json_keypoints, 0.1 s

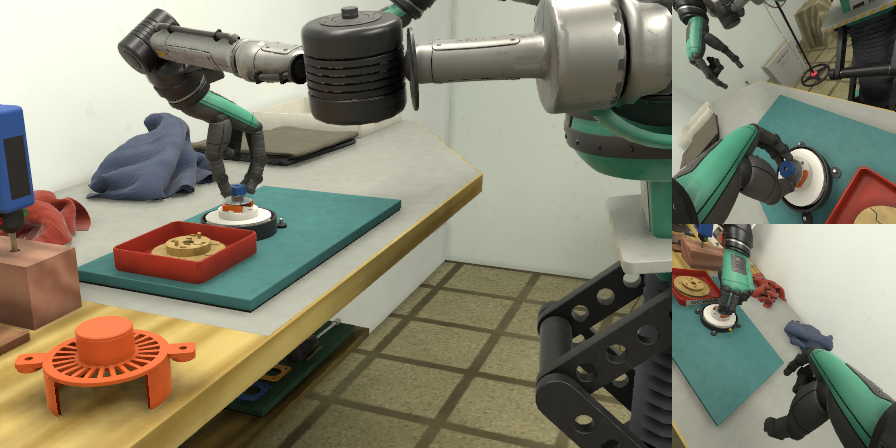R 429 -217 179, 0 1 -100, 99 16 0, 44, tips 15 6 125, 15 87 125, 7 43 74, -10 40 66, -22 39 60. L 560 22 84, 0 0 -100, 56 83 0, 18, tips 15 -30 124, 24 -62 125, 6 -63 126, -10 -43 56, -22 -42 51. Base. Camera 170 1009 339, 24 -93 -28, -97 -24 -2
{"right": {"points": [429.0, -218.1, 299.3, 397.5, -222.3, 179.2, 460.9, -212.1, 179.3], "thumb": [15.0, 6.0, 124.5], "index": [15.0, 87.4, 125.1], "middle": [6.7, 43.0, 73.6], "ring": [-9.8, 40.0, 65.7], "little": [-21.6, 38.7, 59.8]}, "left": {"points": [559.5, 22.8, 203.6, 570.4, 38.2, 83.6, 549.2, 6.7, 83.6], "thumb": [14.6, -30.0, 124.3], "index": [23.8, -62.4, 125.2], "middle": [6.2, -63.4, 126.2], "ring": [-9.9, -43.0, 55.7], "little": [-21.9, -41.9, 50.9]}, "base": [0.0, 0.0, 0.000]}

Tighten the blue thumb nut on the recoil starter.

{"right": {"points": [429.4, -217.9, 299.0, 397.8, -222.2, 179.0, 461.4, -211.9, 179.1], "thumb": [15.0, 6.3, 124.6], "index": [15.1, 87.6, 125.1], "middle": [6.7, 43.0, 73.3], "ring": [-9.8, 39.9, 65.7], "little": [-21.4, 38.7, 59.8]}, "left": {"points": [560.2, 22.2, 203.2, 570.9, 37.7, 83.4, 551.1, 8.5, 83.0], "thumb": [15.2, -30.5, 124.3], "ring": [-10.1, -43.3, 55.6], "little": [-21.5, -41.9, 50.8]}, "base": [0.0, 0.1, 0.000]}
